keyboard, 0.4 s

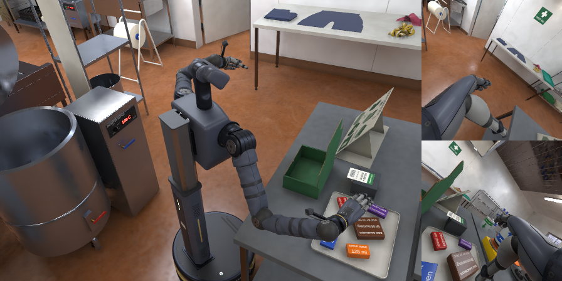R 480 1079 821, 53 76 38, 56 -65 51, 96, tips 15 -23 117, 21 117 117, 4 118 118, -13 118 115, -28 113 96. L 113 862 1706, 88 46 12, 23 -19 -95, 96, tips 15 12 123, 21 -106 124, 4 -106 125, -13 -107 122, -28 -104 102. Base. Camera 2104, -5 63 77, 100 8 0

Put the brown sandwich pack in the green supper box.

R> d29 f21 w12 k10 q12 j5 thumb 0 -4 -2 index 0 -2 2 middle 0 -2 0 ring 0 -3 1
